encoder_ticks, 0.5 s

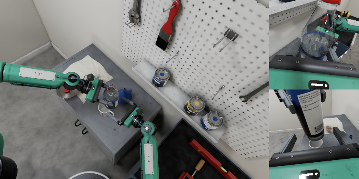R joints 36 -2 -47 74 -87 54 -69, 554 246 219, -11 98 -18, 99 11 1, 110. L joints 86 80 -110 117 -22 16 -90, 549 276 298, 51 -77 -37, -85 -53 -6, 65. Torso joints 862. Camera 306 2 1090, 40 26 -88, 69 -71 11
2455,2025,1514,2895,1062,2661,1261,110,3031,2954,801,3383,1802,2225,1022,65,862

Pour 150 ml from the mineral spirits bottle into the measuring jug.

2454,2024,1515,2893,1063,2661,1258,110,3231,3019,514,3486,1858,1895,946,62,864
